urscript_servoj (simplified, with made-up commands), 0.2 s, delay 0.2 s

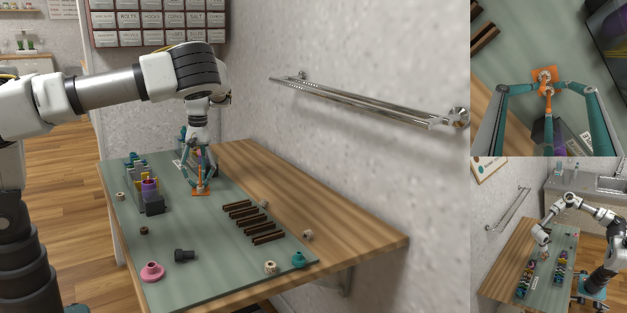R joints 109 18 -117 87 -75 69 128, 546 13 813, 0 0 -100, -42 91 0, 26, tips 0 -18 199, 15 9 200, -18 11 199. Torso joints 270. Base. Camera 186 -972 1332, 41 83 -38, 90 -44 0
servoj([1.9101, 0.3213, -2.0463, 1.5158, -1.3154, 1.1980, 2.2259])
rq_move(218)
set_thumb([0.000, -0.018, 0.199])
set_index([0.015, 0.009, 0.200])
set_middle([-0.018, 0.011, 0.199])
set_torso([0.270])
set_base([0.000, 0.000, 0.0000])

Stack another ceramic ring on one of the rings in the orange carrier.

servoj([1.9123, 0.3213, -2.0447, 1.5138, -1.3130, 1.2011, 2.2236])
rq_move(204)
set_thumb([0.000, -0.024, 0.200])
set_index([0.020, 0.012, 0.200])
set_middle([-0.021, 0.012, 0.200])
set_base([0.000, 0.000, 0.0002])
